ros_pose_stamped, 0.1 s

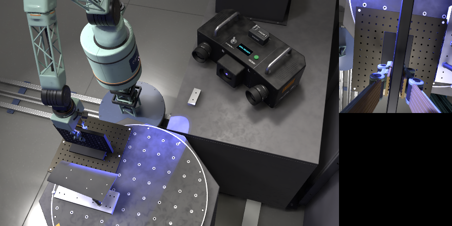R 122 -600 196, 0 0 -100, 0 -100 0, 15. Camera 825 -1145 1644, -21 45 -87, 95 29 -8
pose: {position: {x: 0.1224, y: -0.6002, z: 0.1959}, orientation: {x: 1.000, y: 0.000, z: -0.001, w: 0.002}}
gripper: {position: 0.0153}

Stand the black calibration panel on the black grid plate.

pose: {position: {x: 0.1224, y: -0.6001, z: 0.1949}, orientation: {x: 1.000, y: 0.000, z: 0.000, w: 0.001}}
gripper: {position: 0.0000}
